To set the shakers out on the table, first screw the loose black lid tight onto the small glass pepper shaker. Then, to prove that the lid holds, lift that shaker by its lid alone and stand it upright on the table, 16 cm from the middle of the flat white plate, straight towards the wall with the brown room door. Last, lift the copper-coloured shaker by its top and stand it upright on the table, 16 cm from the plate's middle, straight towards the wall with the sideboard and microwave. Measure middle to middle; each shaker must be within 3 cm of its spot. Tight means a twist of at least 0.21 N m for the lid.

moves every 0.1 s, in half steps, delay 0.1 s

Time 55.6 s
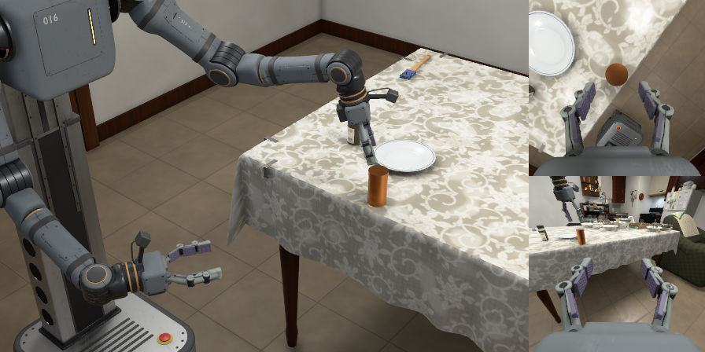C533 R460738550596500528528500404080e350710588 L553731641529596497490500400074e466689682

L498502500
L504520500
L510542501
L514554499
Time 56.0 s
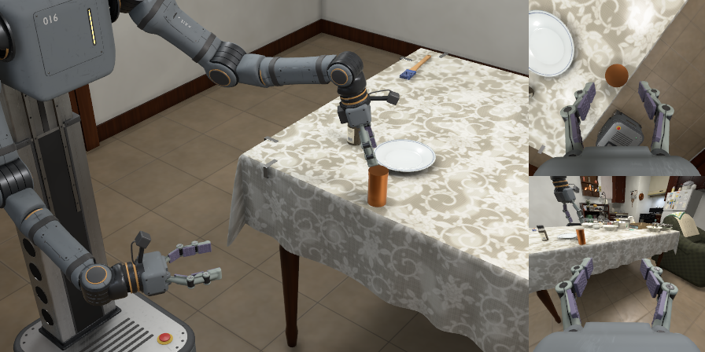C533 R460739550596500528528500404080e350710588 L553733641529596497490500401074e466689682

L512552499
L510542499
L508534501
L504520500
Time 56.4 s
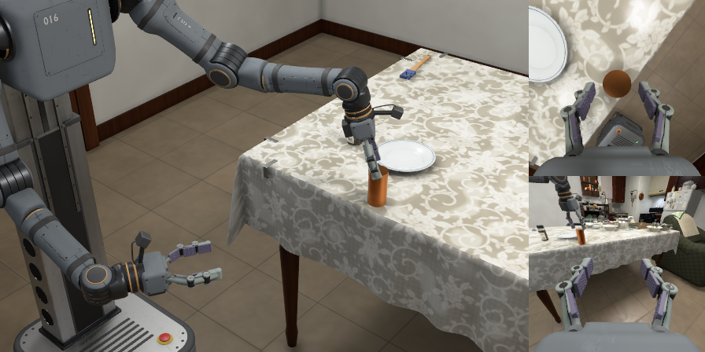C533 R460739550596500528528500404080e350710588 L556742640529596497490500401074e466688679

L500508500
hold
L496498500500500498460
L498496500500500500460
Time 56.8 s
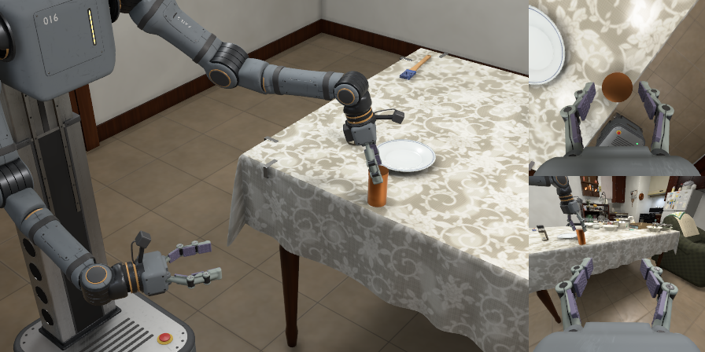C533 R460739550596500528528500404080e350710588 L557744640529596497490500401074e466688678

L498496500500500500460
hold
L496498502500500500460
L496498502500500500460
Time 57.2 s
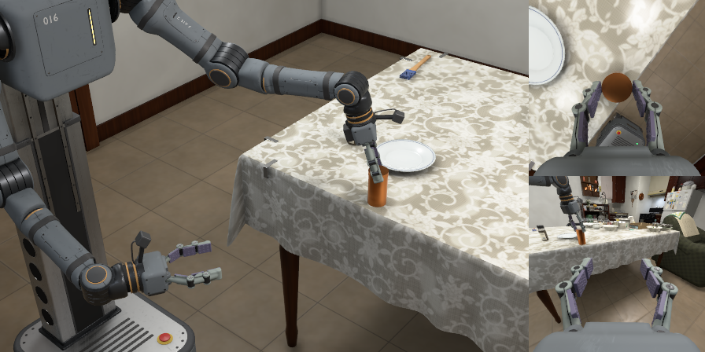C533 R460739550596500528528500404080e350710588 L557744640529596497490500401049e466688678

L496498502500500500490
L496498502500500500490
L498498500500500500490
hold
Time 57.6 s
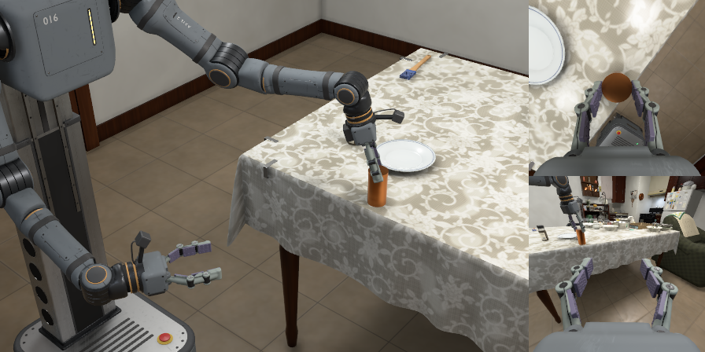C533 R460739550596500528528500404080e350710588 L557744640529596497490500401049e466688678

hold
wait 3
L498472502
L498446504
L497420514
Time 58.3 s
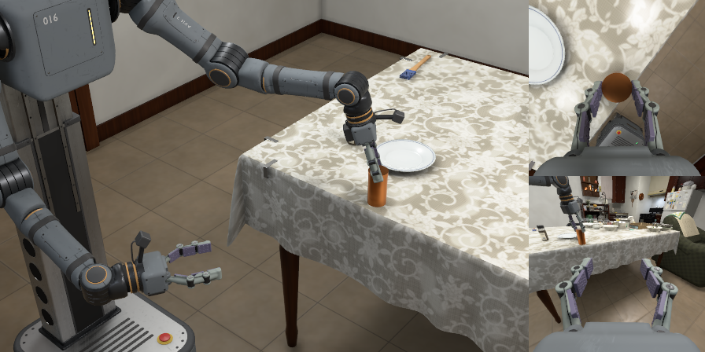C533 R460739550596500528528500404080e350710588 L557744640529596497490500401049e466688678

L492416530500498498500
L490432557500490498500
L488458579502484500500
L490492588500480500500
